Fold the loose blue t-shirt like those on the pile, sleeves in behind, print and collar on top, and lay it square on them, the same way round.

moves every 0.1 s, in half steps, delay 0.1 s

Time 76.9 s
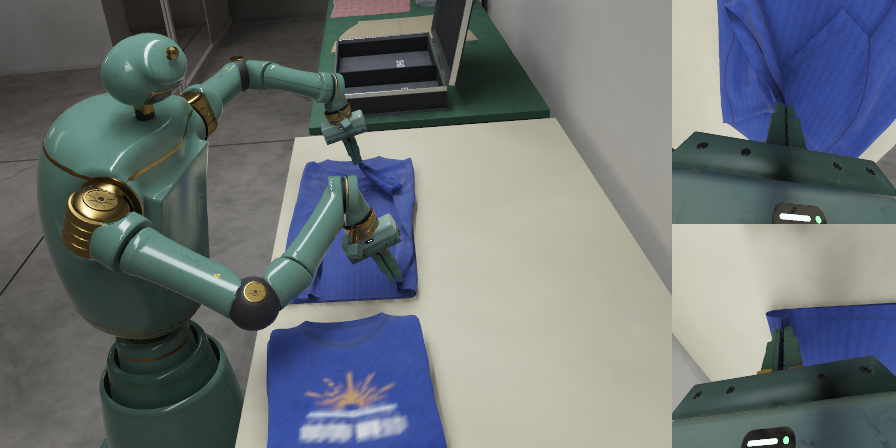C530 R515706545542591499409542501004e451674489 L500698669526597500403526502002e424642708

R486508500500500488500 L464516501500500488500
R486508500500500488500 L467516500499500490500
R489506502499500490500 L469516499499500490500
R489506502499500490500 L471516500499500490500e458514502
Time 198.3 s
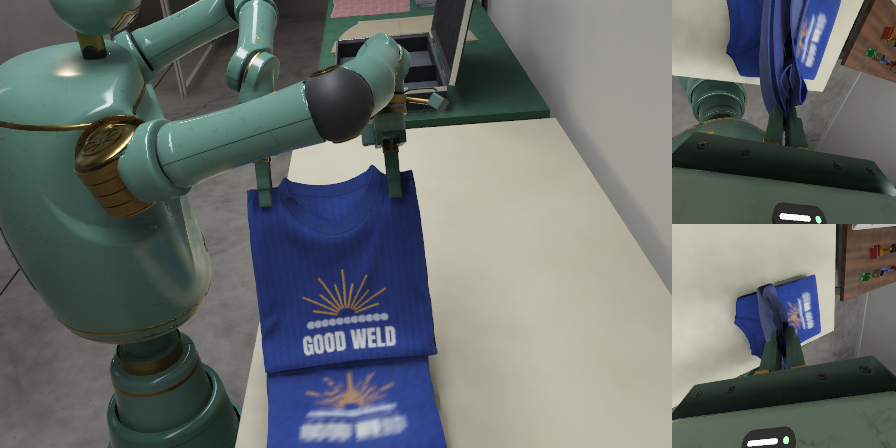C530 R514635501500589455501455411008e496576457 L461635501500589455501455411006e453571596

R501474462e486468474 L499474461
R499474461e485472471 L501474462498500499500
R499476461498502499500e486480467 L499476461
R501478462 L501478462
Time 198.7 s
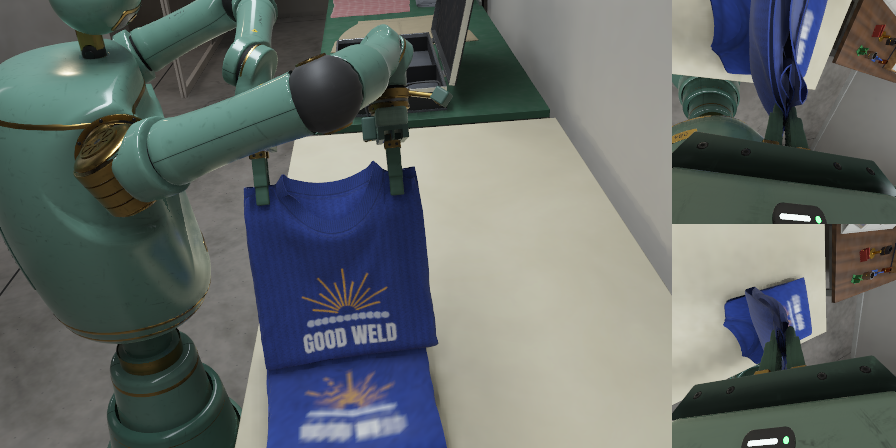C530 R515629492500589454501454411008e493570450 L462629492500589454501454411006e453568589

R501482462497500501500 L501482462498500499500
R501486462e486484474 L501486462
R501488462e486486474 L499490464
R501490465e488496471 L501492465
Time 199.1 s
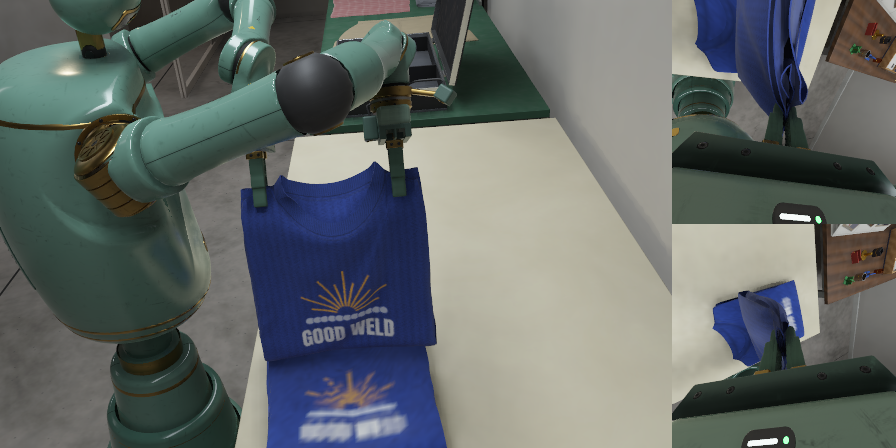C530 R515625484500588453501453412008e490567443 L462625483501588453500453412006e454567582

R500494467e490500472 L500494467
R501496469 L501494469
R500496471 L500494471
R499496476 L500496474
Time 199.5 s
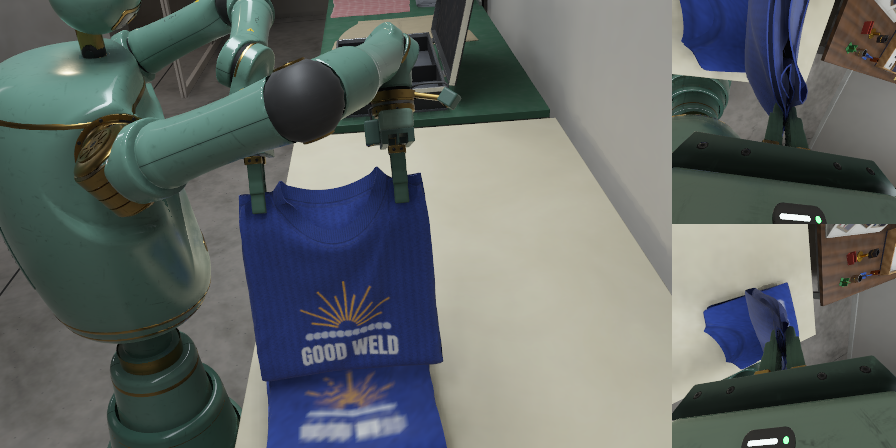C530 R516624477500588453501453412008e488567437 L462624476500588453500453412006e454567574

R501496477 L501498477
R500498481 L499498480
R498498484 L498498484
R498498492
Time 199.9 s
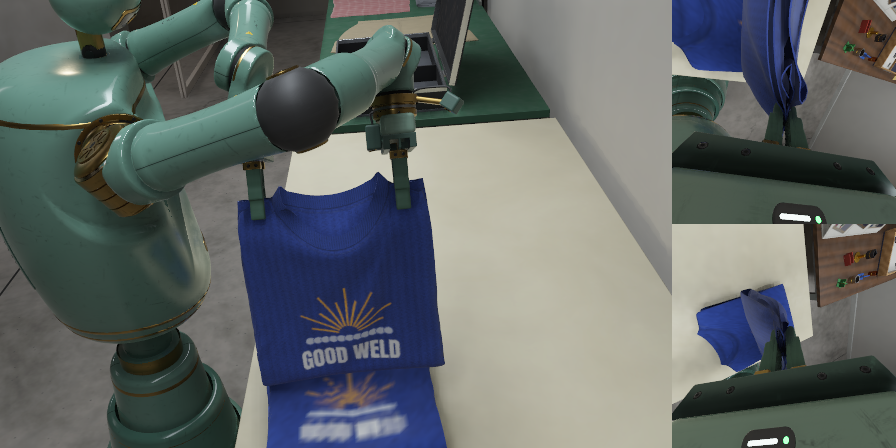C530 R516624472500588453501453412008e486567433 L463624471501588453500453412006e453568569

hold
hold
hold
hold
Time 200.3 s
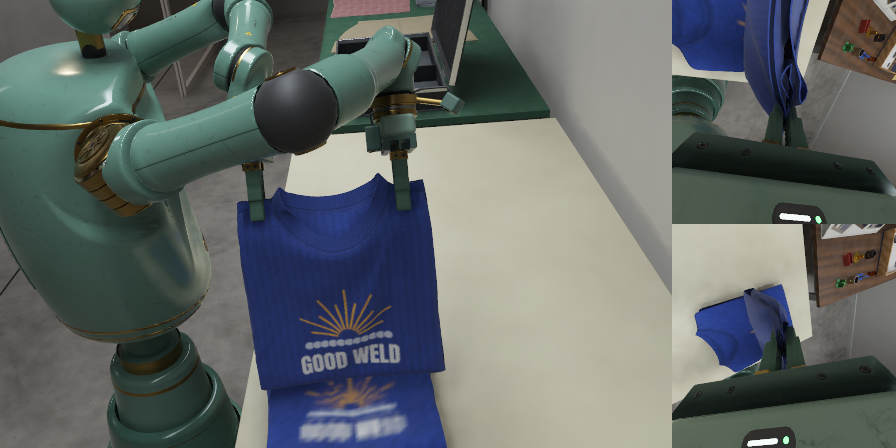C530 R516624471500588453501453412008e485567432 L463624471501588453500453412006e453568568

hold
hold
hold
hold
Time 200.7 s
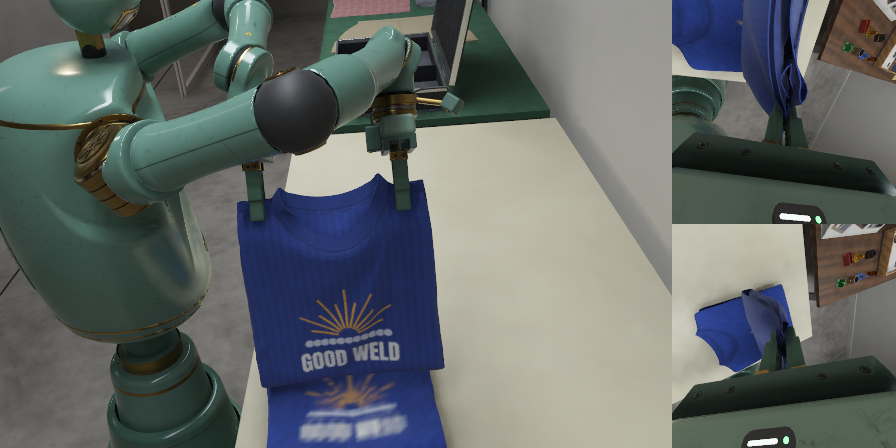C530 R516624471500588453501453412008e485567432 L463624471501588453500453412006e453568568

hold
hold
hold
B499496500
B496489500
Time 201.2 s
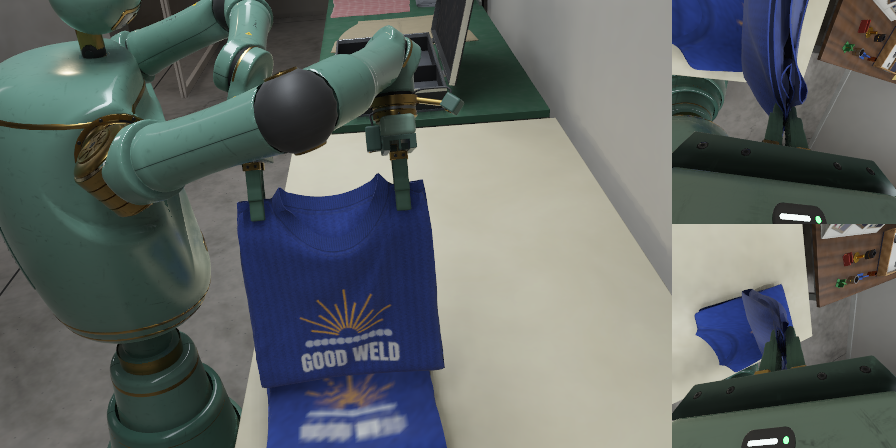C530 R516624471500588453501453412008e486567432 L463624471501588453500453412006e453568568

B493482500
L497500493502500501500 B491475500
L499500494 B489470500
B487467500
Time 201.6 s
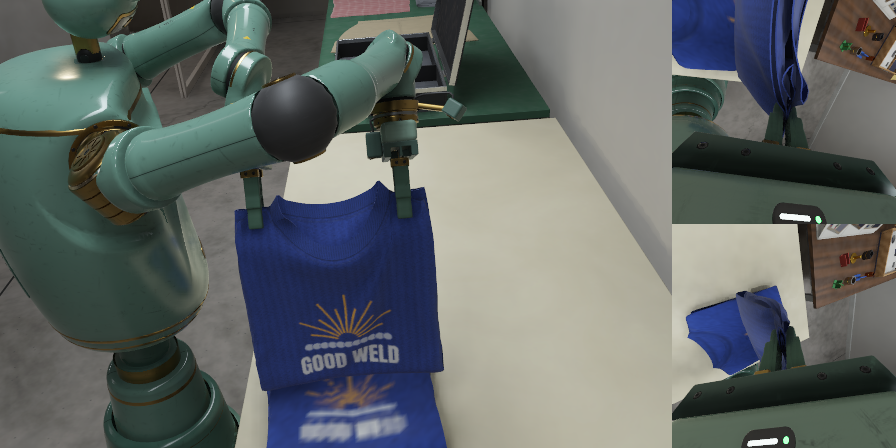C530 R516624463500588453501453412008e485567424 L462624463500588453501453412006e453568560

B487464501
B487464501
B487465500
B488468500
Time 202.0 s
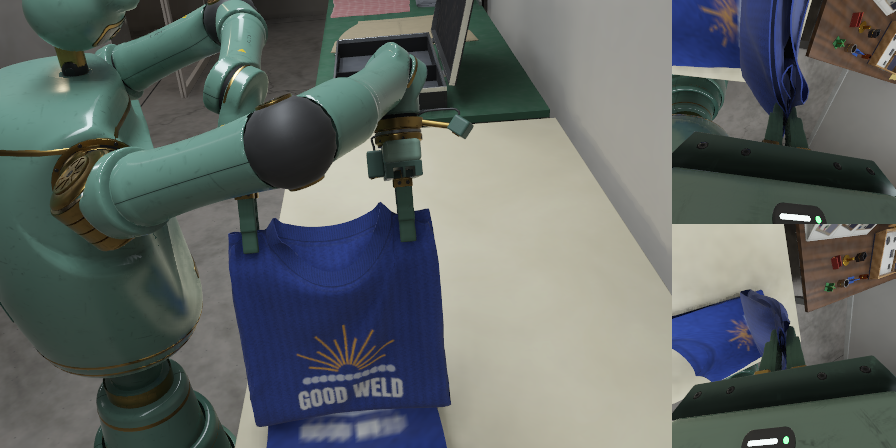C530 R516624447500588453501453412008e485567408 L462624447500588453501453412006e453568544

B490472500
B492479500
B495486500
hold
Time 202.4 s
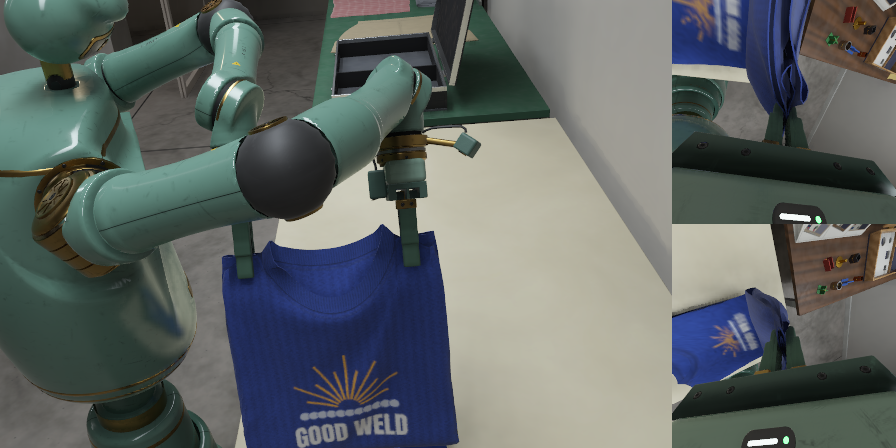C530 R515624434500588453501453412008e485567395 L462624434500588453501453412006e452568531

hold
hold
hold
hold
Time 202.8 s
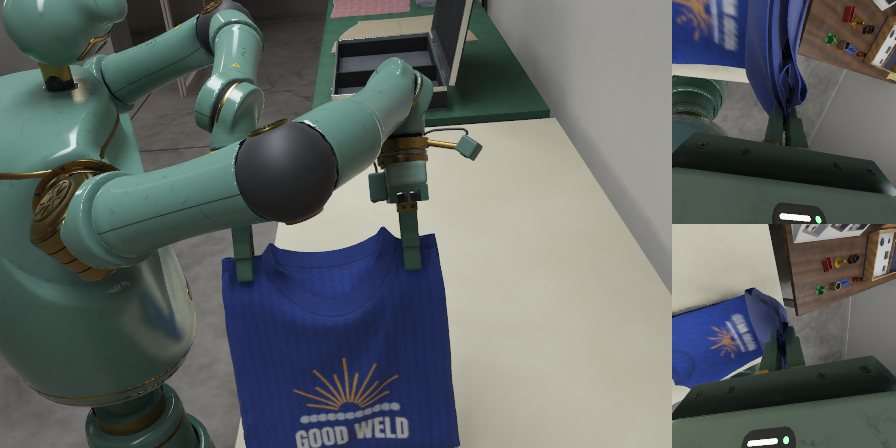C530 R515624433500588453501453412008e485567394 L462624433500588453501453412006e453568530

hold
hold
hold
hold
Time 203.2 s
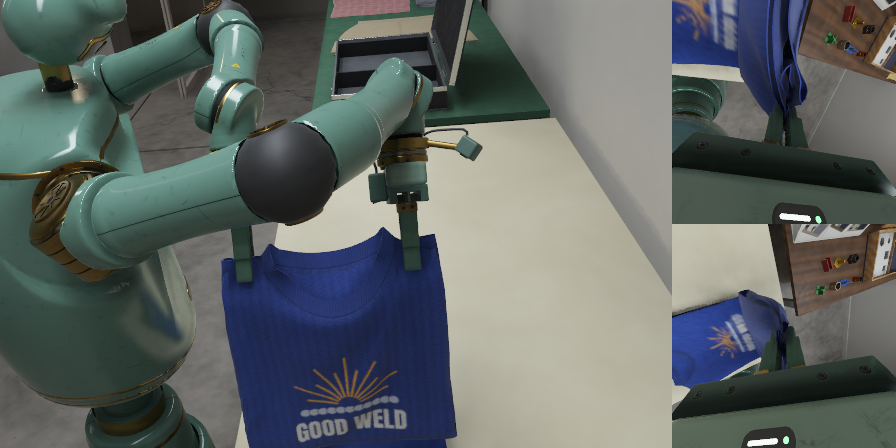C530 R515624433500588453501453412008e485567394 L462624432500588453501453412006e453568530

hold
hold
hold
hold
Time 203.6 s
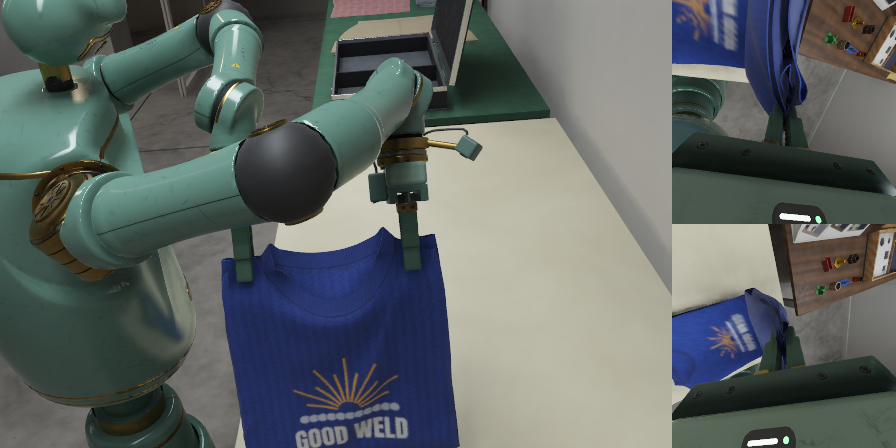C530 R515624433500588453501453412008e485567394 L462624432500588453501453412006e453568530

hold
hold
hold
hold
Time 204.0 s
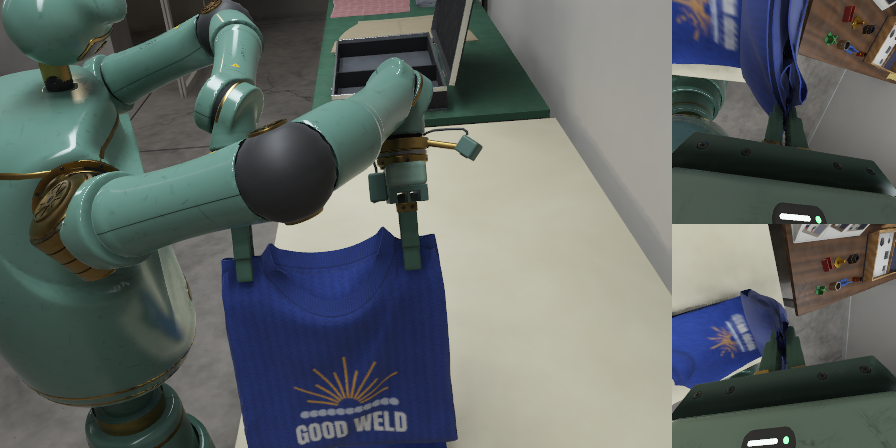C530 R515624433500588453501453412008e485567394 L462624433500588453501453412006e453568530

hold
hold
hold
hold
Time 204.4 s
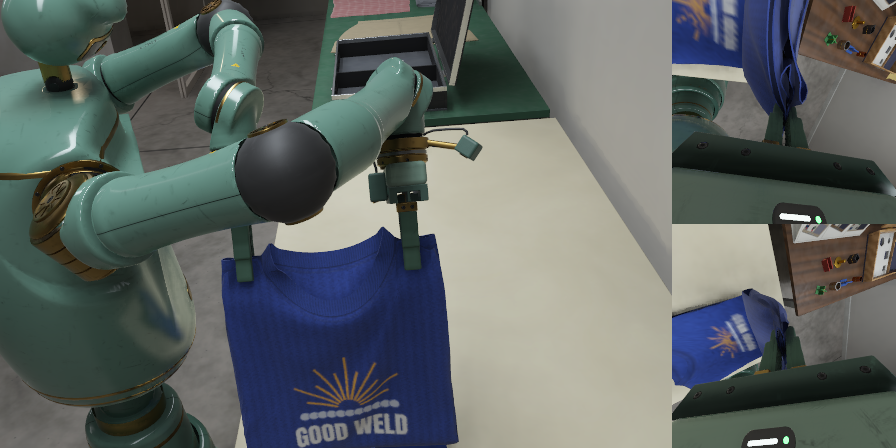C530 R515624433500588453501453412008e485567394 L462624433500588453501453412006e453568530

hold
R499508502 L497508501
R499516502 L497518501
R499522502 L498524503
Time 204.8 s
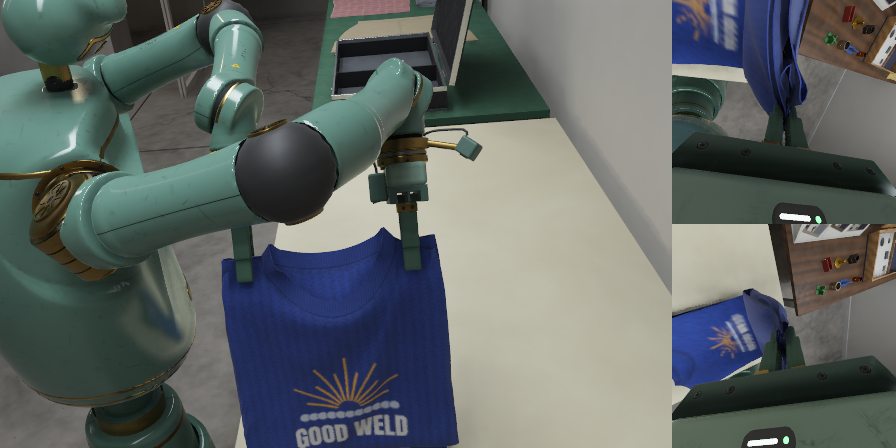C530 R515625433500588453501453412008e485568394 L462625433500588453501453412006e453568530

R498526503 L498526506
R497528508 L497528508
R498530511 L499528509
R499530513 L499530513
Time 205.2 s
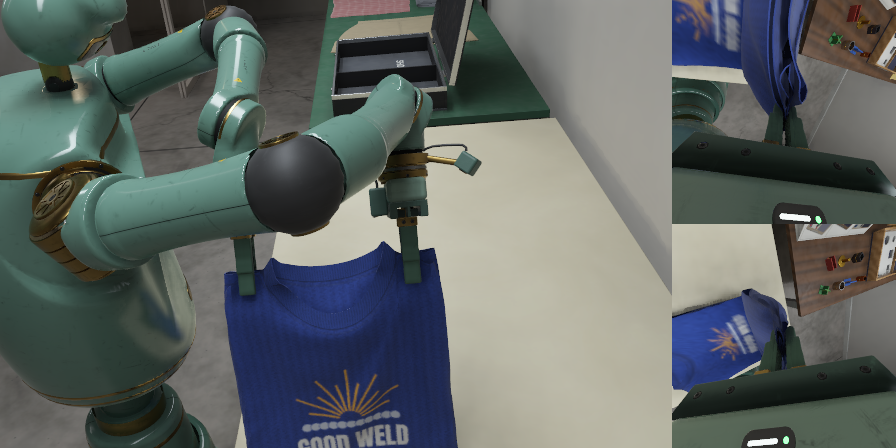C530 R515630434500588453501453412008e487571394 L462631433500588453501453412006e454571531

R498530518 L498530518
R498528525 L498528525498500499500
R497526531498500499500 L497528531
R497526538 L497526538497500501500
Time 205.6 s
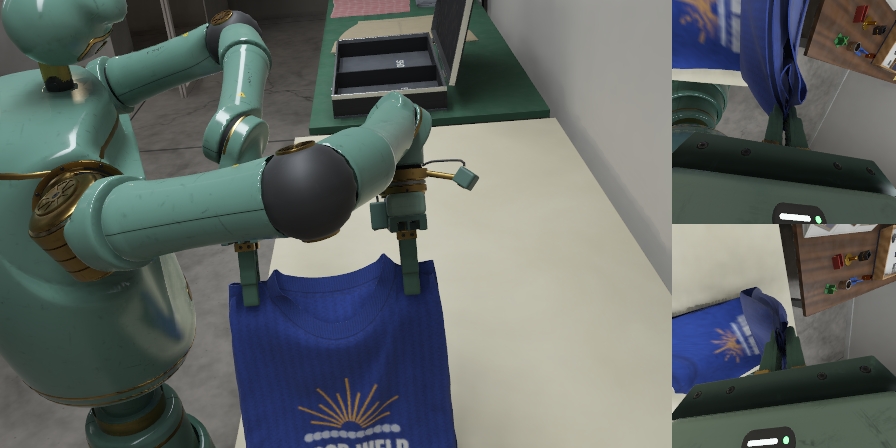C530 R515637437500588453501453412008e490575398 L462636436500588453501453412006e455573534

R498526544497500501500 L497528546497500501500
R500526548496500500500 L497528548497502501500
R499528549496500500500 L499528549497502501500
R499528547496500500500 L499528547496500500500
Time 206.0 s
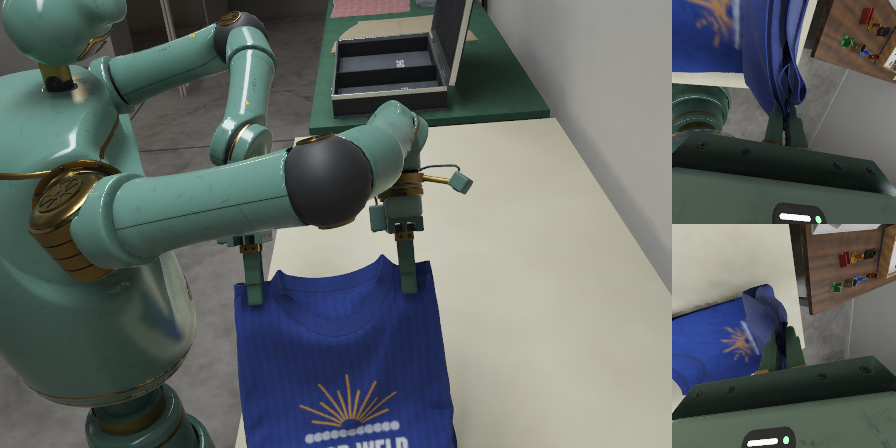C530 R515643447500587450501450413008e494577408 L461643446500587450500450413006e456576544

R496530543 L499530542
R498530539498498499500 L498530539497500501500
R499530538496498500500 L497532538497500501500
R498530537496500500500 L498530537496500500500
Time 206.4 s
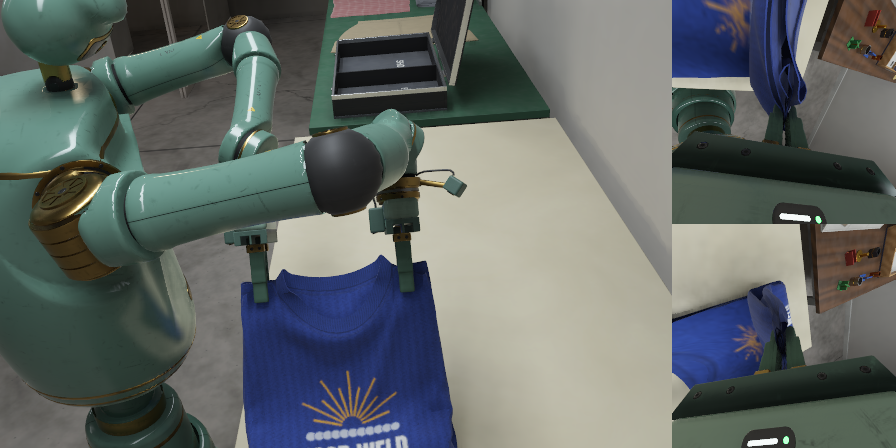C530 R515650456500585448501448415008e497581419 L461650456500585448500448415006e456581554

R498528537497500498500 L498530537496500500500
R497526534498500499500 L499528535496500500500
R497526531497500501500 L499526531
R499524528496500500500 L499524528497500501500
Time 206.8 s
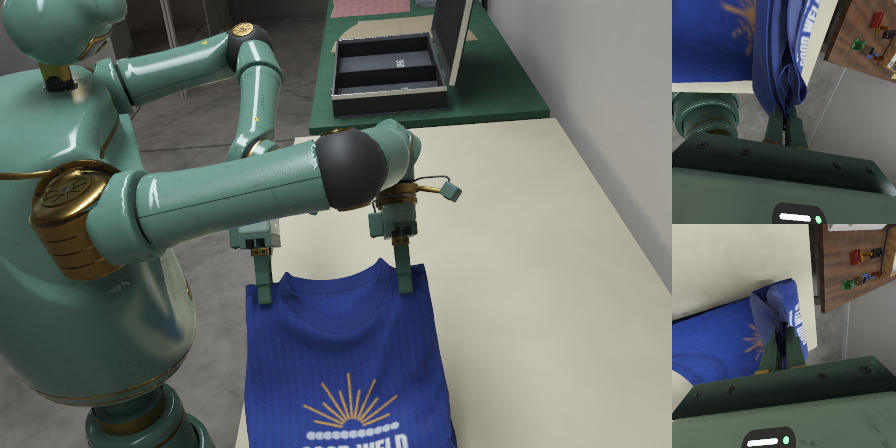C530 R514656464500584445500445416008e498585429 L461656464501583445500445417006e455586562

R500522526 L497524527497500501500
R499518523498498499500 L499520523496500500500
R499518521497500501500 L499518521
R498514518497500501500 L498514518497500501500
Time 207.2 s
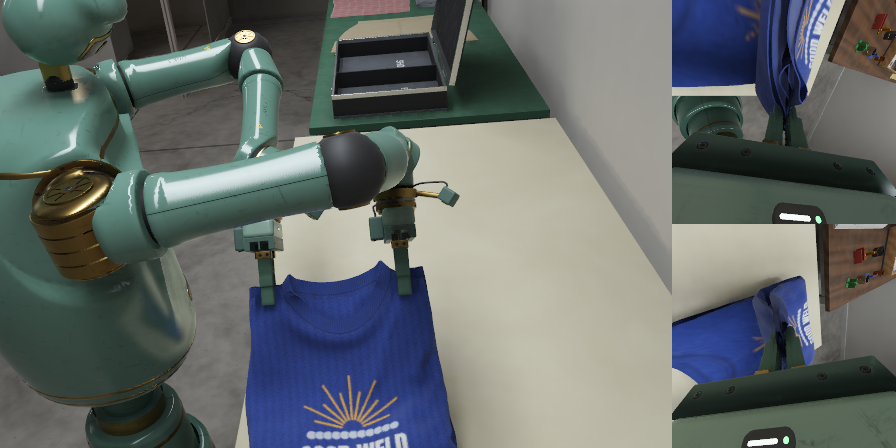C530 R514662470500582443501443418008e498589436 L461662470500582443501443418006e453591569

R497512515498500499500 L499512513
L499506509
hold
L498500499
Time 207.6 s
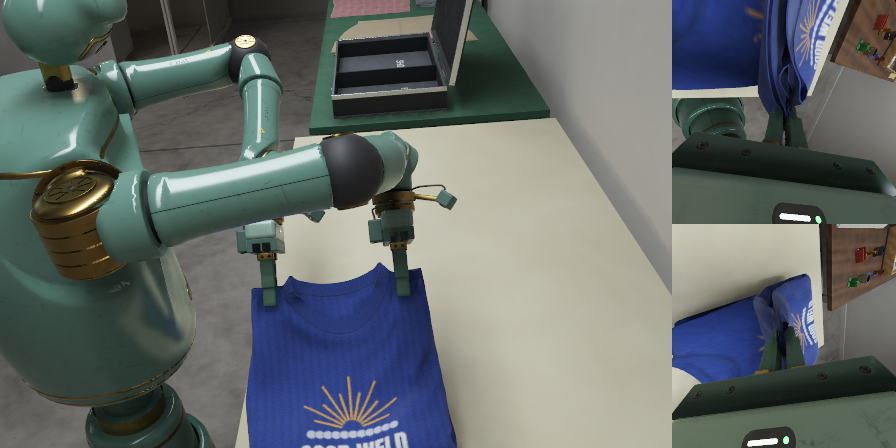C530 R514664473500581441500441419008e497591441 L461664473500581442501442419006e452594572

hold
L500500500498500499500
hold
hold
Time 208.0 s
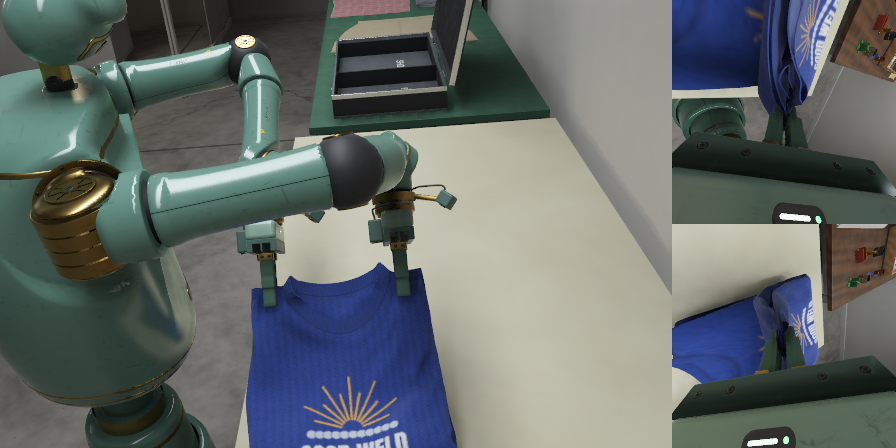C530 R514664473500581442500442419008e497591441 L461664473501581441500441419006e452594572

L498498499
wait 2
R499500497 L499500497 B500501500
R500500493 L500500493 B501503500
R499498490 L499498490 B502504500
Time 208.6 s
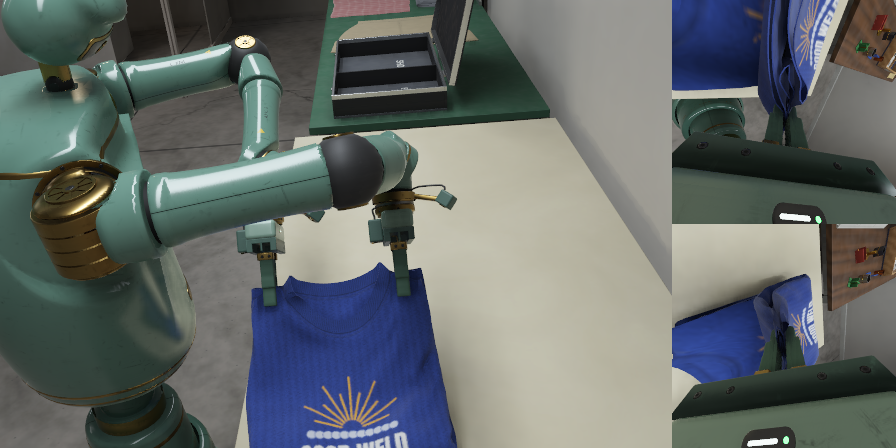C530 R514664473500581442500442419008e497591440 L461664473501581441500441419006e452594572

R499498490 L499498490 B502505500
R500500486 L500498486 B502507500
R499498483 L497498482 B503509500
R497498482 L499498480 B503510500
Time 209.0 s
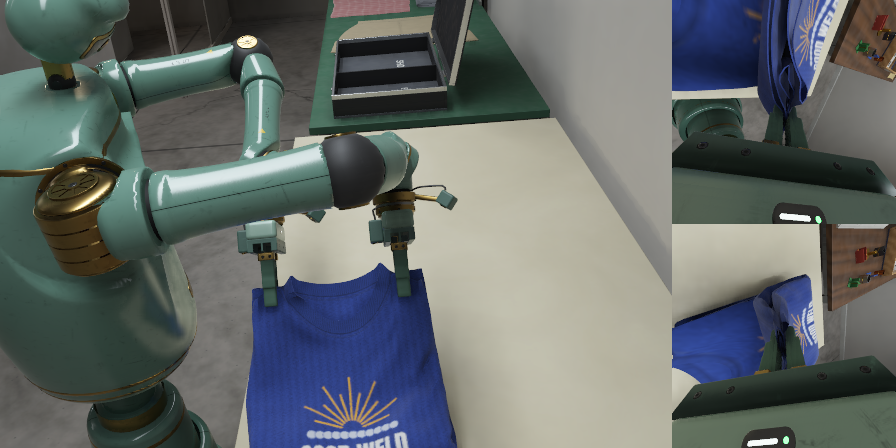C530 R514664473500581442500442419008e498591440 L461664472501581441500441419006e453594572

R500500478 L500500478 B503510500
R499500476 L499500476 B504511499
R498498473 L498498473 B505513499
R498498473 L498498473 B505513500
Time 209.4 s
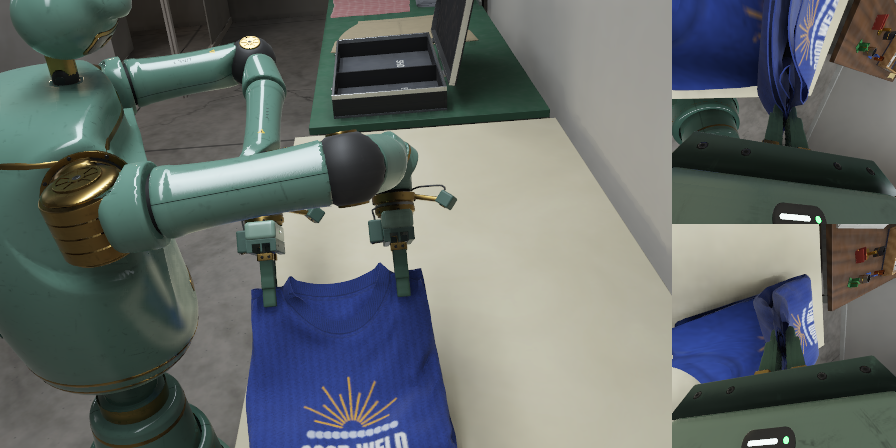C530 R514664473500581442500442419008e498591440 L461664472500581441500441419006e455594572

R498498473 L498498473 B505514500
R498500470 L499500468 B505515500
R499500468 L499500468 B505515500
R499498468 L499498468 B505515500
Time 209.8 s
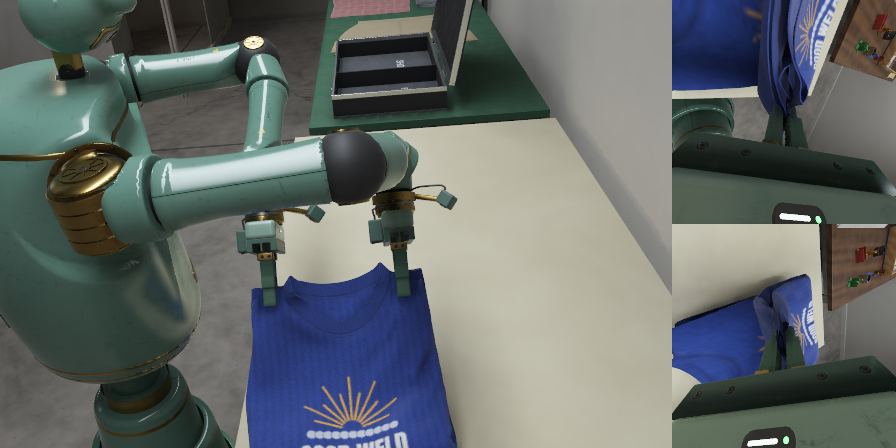C530 R514664473500581442500442419008e498590441 L461664472500581441500441419006e457595573

R500498467 L499498468 B505516499
R499498468499500502500 L499498468 B505516499
R499498468 L500498467 B506516500
R501498469 L499498468 B506515500
